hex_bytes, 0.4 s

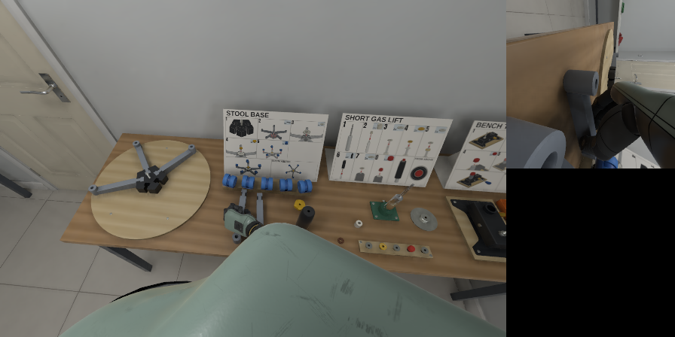R -52 840 389, 9 61 78, -99 0 11, 21, tips 19 33 148, 30 73 150, 8 73 150, -13 48 77. Base. Head -61 54. Camera 1625, 0 81 58, 100 0 0

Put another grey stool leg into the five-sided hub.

76B82170A800800800F528138477EC7FD7DA7F18007DA7EE8008077CF800800800800800
